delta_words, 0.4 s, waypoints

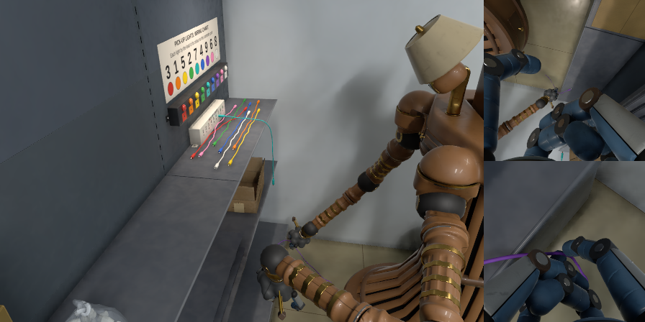R 235 1539 1720, -31 80 51, 86 47 -21, 0, tips 0 26 137, 9 0 178, 0 -24 95, -10 0 177. L 82 972 839, 9 92 38, -69 34 -64, 0, tips 0 -27 137, 54 0 179, 0 22 91, -55 0 179. Base. Camera 1641, -2 48 88, 100 5 0

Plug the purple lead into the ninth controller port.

R right 2 up 14 near 4t500508486i494500497m500500511r506500497 L down 1t500493485i500500500m500499510r500500500 B500500500
